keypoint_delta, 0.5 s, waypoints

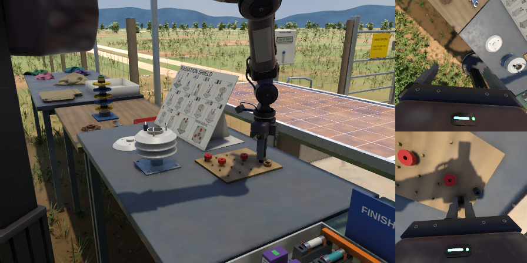R 209 406 972, 0 100 0, 50 0 87, 14. L -526 -4 1223, 0 100 0, 94 0 -34, 110. Base. Camera 440, 0 32 95, 100 0 0

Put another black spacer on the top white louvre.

R498479499507500512493500488 L500500500500500499500500499 B500500500
